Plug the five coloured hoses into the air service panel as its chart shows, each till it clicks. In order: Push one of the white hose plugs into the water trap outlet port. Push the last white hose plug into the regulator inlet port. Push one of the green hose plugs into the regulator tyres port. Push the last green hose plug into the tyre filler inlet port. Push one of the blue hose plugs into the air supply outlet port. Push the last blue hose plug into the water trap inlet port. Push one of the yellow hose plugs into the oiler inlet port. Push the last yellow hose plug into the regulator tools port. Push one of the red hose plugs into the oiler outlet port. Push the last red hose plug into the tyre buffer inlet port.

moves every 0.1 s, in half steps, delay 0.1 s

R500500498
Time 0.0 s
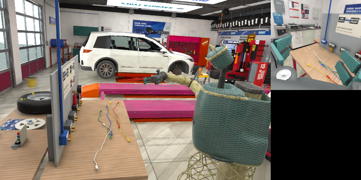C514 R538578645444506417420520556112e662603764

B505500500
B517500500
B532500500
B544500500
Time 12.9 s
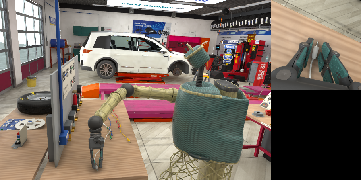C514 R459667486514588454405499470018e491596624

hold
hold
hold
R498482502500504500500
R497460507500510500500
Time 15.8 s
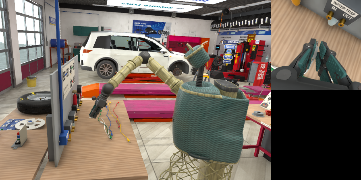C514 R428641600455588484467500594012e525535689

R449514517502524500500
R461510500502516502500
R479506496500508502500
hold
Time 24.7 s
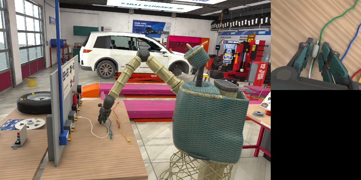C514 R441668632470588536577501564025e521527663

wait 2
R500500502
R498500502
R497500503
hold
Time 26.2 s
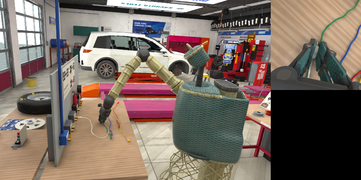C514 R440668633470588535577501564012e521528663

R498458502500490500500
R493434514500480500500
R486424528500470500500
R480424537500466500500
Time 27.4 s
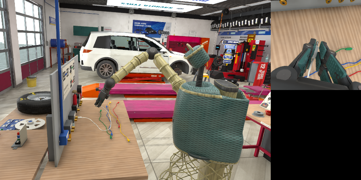C514 R426639658454588509520501598012e543530708

R455506563500462500500
R444510545500464502500
R440516524500468502500
R448516505500474502500
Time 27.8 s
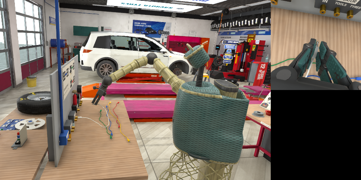C514 R415640671453588496494501600012e541544721

R462510496500482502500
R483504496
R495500497500498500500
hold
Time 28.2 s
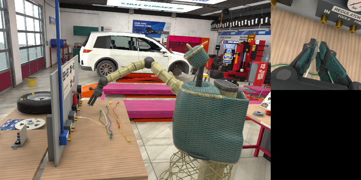C514 R408643671453588491483501599012e538550721

hold
hold
hold
R501498496
hold
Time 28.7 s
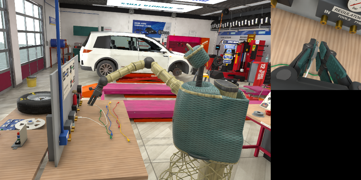C514 R408642670453588491483501599012e538549721

hold
hold
R485498497
R468498495
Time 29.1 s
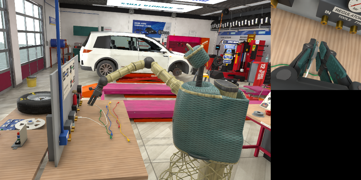C514 R407642670453588491483501599012e537550721

R451500490
R447498491
R456498493
R468498493500498502500
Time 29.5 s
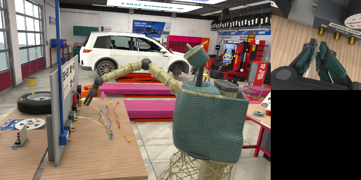C514 R397642669454588491483501599012e530554716

R479498496
R487498497
R491496498
R491498498
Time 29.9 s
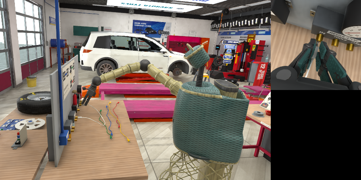C514 R395642668455589491482501598012e528555714

R491498496
hold
hold
R497498497
R502496498
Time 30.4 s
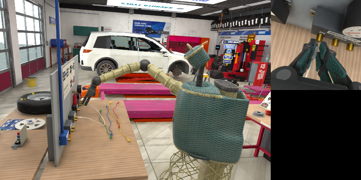C514 R395642668455589491482501598012e528555714

R502494498
R502494500500500502500
R498496500
R494498499
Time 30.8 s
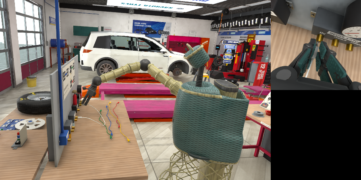C514 R395642668453588491482500598012e529555715

hold
hold
R498500498
R502502500
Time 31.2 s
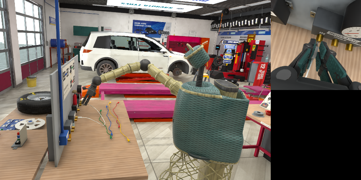C514 R395642668454588491482501598012e529555715

R502506500
R502508500
R498504498
R496500499
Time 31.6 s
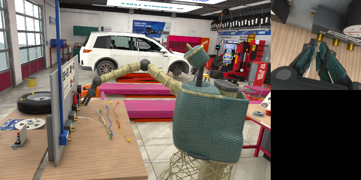C514 R395643668453588491482500598012e528555715

R495498497
hold
R496498499
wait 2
R500498498
R502498498
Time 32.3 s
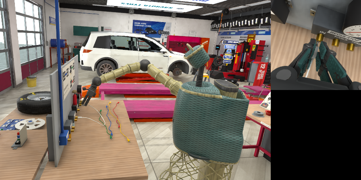C514 R395643668454588491482501598012e528555715

R503496497
R501496496
R497498497
R495500497
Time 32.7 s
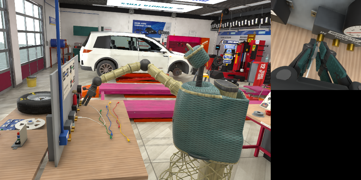C514 R395642668453588491482500598012e528555714

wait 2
R498500498
R502498500
R502496500
hold
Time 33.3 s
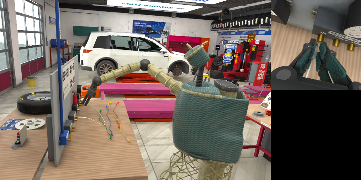C514 R395642668453588491482500598012e529555715

R498496498
R495498497
R495498497
hold
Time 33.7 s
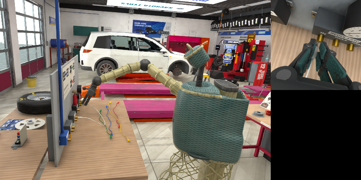C514 R395642668454588491482501598012e528555714

R496498499
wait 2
R498498500
R502496502
R502494502
R500494502
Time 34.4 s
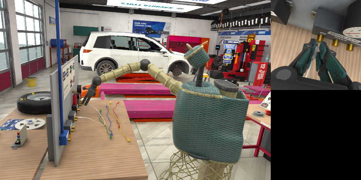C514 R395641668453588491482500598012e529554715

R496496501
R494498499
hold
hold
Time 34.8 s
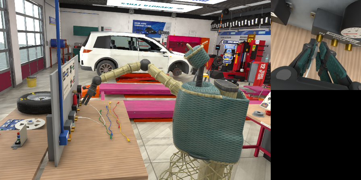C514 R395641668454588491482501598012e529555715

R498502500
R500502502
R501504504
hold
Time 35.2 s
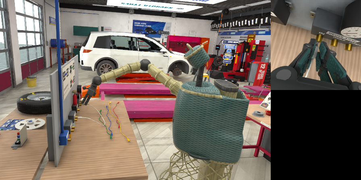C514 R395641668453588491482500598012e529555715

R498502500
R496500499
R496500499
hold
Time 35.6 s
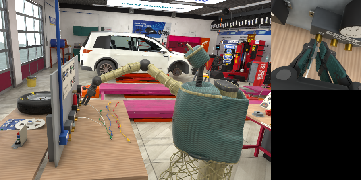C514 R394642669453588491482501598012e528555715

R500498498
Re499492494
hold
hold
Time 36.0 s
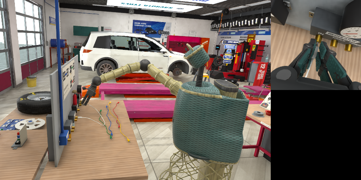C514 R394642669453588491482501598012e528554714

R496498499
R493498497
hold
hold
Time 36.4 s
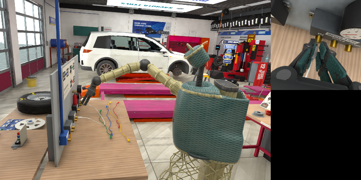C514 R393642669454588491482501598012e528555714

hold
R491500498
R487500495499500504500
R485500495
R485500495499500504500
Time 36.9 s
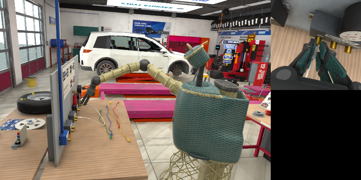C514 R392642668453588491482501598012e527555713

R483500496
R484500493
hold
hold
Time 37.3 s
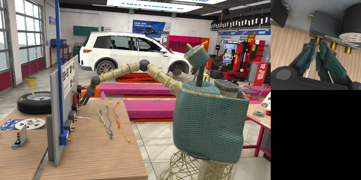C514 R392642668454588491482501598012e527556713

R480502492498500511500
R476502493499500513500
R478502495
R485500495
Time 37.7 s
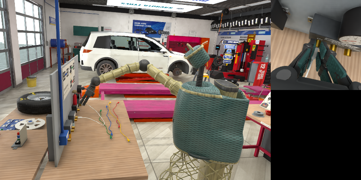C514 R391642668451587491482500598012e526556712

R487500497497500507500
hold
hold
R491500496499500504500
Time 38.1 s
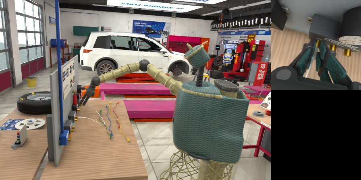C514 R391642668451587491482500598012e526556713

R495500497500500502500
R500500498
R503500497500500500500
R505498497
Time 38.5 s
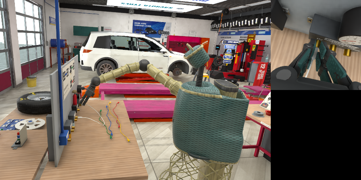C514 R391642668451587491482500598012e527555713

hold
hold
R502498498500500500500
hold
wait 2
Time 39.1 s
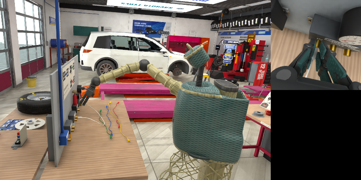C514 R391642668450586491482500598012e527555713

hold
hold
R502498500
hold
R502498500500500500513
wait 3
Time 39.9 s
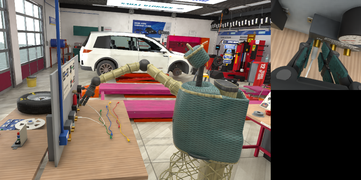C514 R391642668450586491482500598025e527555713

R502498500
R516484499500496498500
R535470501500490498500
R558466504500480500500
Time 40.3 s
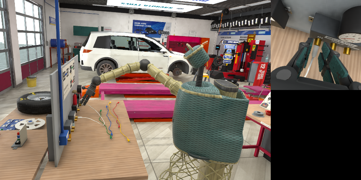C514 R394639668451587490479500598025e530554716

R576472502500470500500
R580482491500464498500
R576492471499462496500
R566502447499460496500
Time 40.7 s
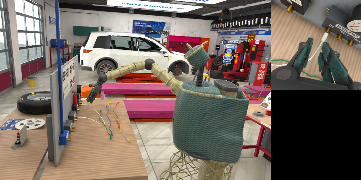C514 R411634666455587479456500590025e542555728

R560506429500460498500
R556510420500460498500
R555512416500462498500
R553512415500462498500
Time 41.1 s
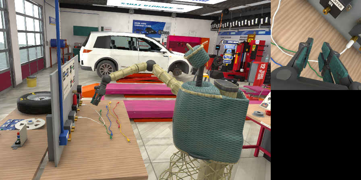C514 R423636651464587467433500574025e544558732

R553512417500460498500
R553512417500460498500
R553512417500462498500
R553512415500462498500
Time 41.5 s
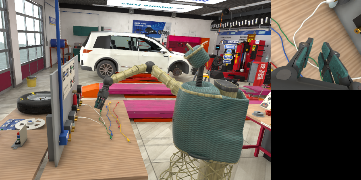C514 R435638633475588459415500552025e541561731

R555512414500460498500
R553512417500462500500
R556514418502462500500
R554518419502462498500e467508472
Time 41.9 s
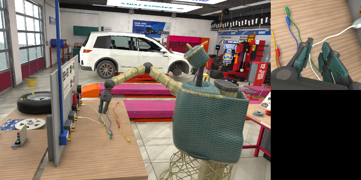C514 R447641616487588454403499526025e535564727

R552526421500460498500e463514469
R549534424500462498500e458524468
R548542428500462500500e459530470
R545550433500464500500e458532466
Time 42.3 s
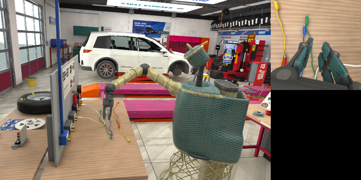C514 R458648599501588453400500497025e526568720

R539550442500468500500
R528540459500476500500
R519526473500484500500
R510512488500492500500
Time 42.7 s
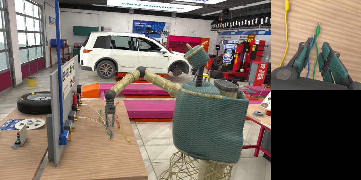C514 R464657590509589455402499479025e520573714

hold
hold
hold
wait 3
R500500502
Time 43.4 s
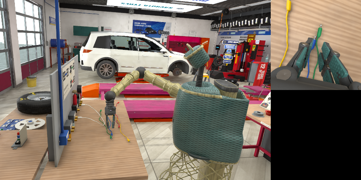C514 R464657589510589455403500478025e520574714

hold
hold
R499500496
R502502483
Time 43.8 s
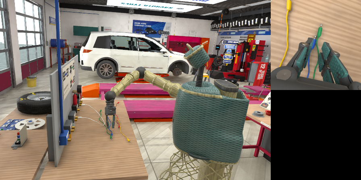C514 R464658590510589455403500478025e520574714

R507504468
R511508448498498500500
R512512434
R514520431498498500500
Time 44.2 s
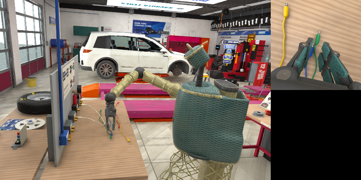C514 R467659580510588454403499477025e515574707

R511526440
R508528463
R505524485
R501514496
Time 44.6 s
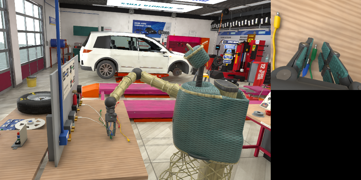C514 R468665571511588454403499476025e510576701

hold
hold
hold
R500500500500500500484
hold
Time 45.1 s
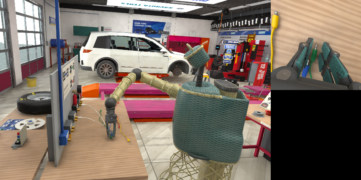C514 R468666571511588454403499476025e510576701

hold
hold
hold
R502498500500500500497
R502498500500500500497
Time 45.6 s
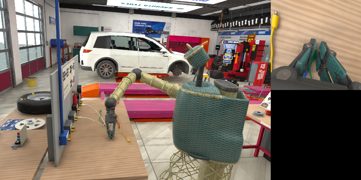C514 R468666571511588454403499476012e510576701

R500500500500500500505
hold
hold
hold
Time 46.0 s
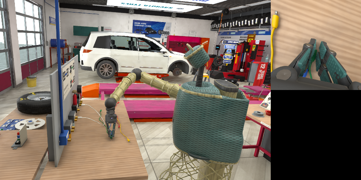C514 R468666571511588454403499476012e510576701

R503498487
R505500478
R504500483
hold
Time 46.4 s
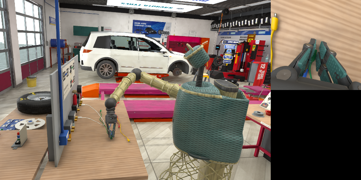C514 R469666568511588454403499476012e509576698

hold
hold
R500500498500500500512
hold
